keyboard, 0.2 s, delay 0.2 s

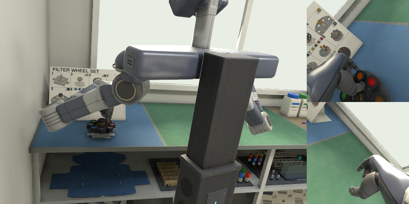R 374 396 1376, 0 100 0, -47 0 88, 32, tips 15 15 125, 15 79 126, 6 44 74, -10 40 66, -21 39 59. L -169 550 1261, 0 100 0, -9 0 -100, 20, tips 14 -22 124, 15 -70 126, 6 -45 63, -10 -43 56, -22 -41 51. Base. Camera 613, 4 32 95, 99 -11 0

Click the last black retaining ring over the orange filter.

L> a6 r30 s12 q1 z13 index 0 2 0 middle 0 0 3 ring 0 1 2 little 0 0 2
